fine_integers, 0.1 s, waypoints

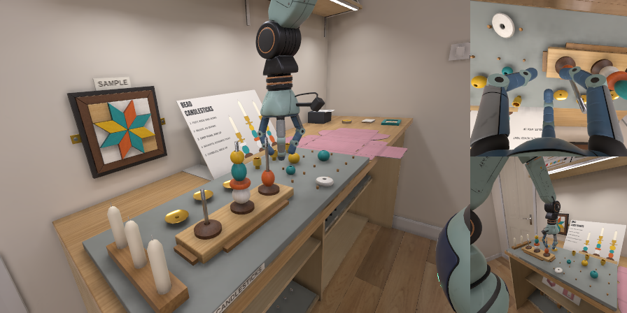R 397 -48 933, 0 1 -100, 43 90 1, 41, tips 0 -29 146, 24 14 146, -24 14 146. Base. Camera 87 421 1109, 68 -67 -31, -72 -69 -9
39656,-4811,93297,-6917,-30639,-127,4066,0,-2922,14596,2446,1417,14599,-2393,1355,14603,0,0,0

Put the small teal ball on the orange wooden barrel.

39857,-9649,92097,-5293,-30895,-30,4090,0,-2844,14689,2481,1407,14693,-2456,1461,14701,15,52,-5
